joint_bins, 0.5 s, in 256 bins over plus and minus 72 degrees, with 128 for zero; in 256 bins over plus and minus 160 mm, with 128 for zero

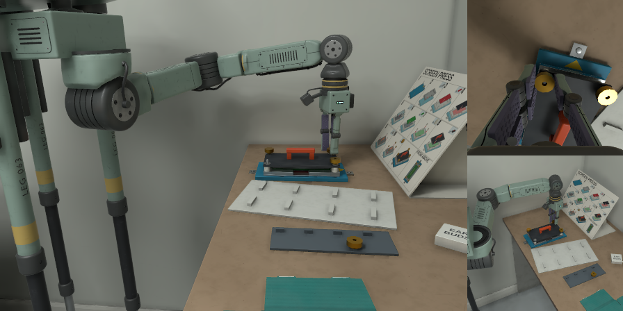R joints -86 95 83 90 85 97 148, 646 359 64, 0 0 -100, 45 -89 0, 23. Torso joints 606. Base. Camera 762 -627 339, -36 89 -29, 93 36 -4

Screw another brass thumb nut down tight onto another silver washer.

128 127 127 128 129 129 154 81 126 128 128 128
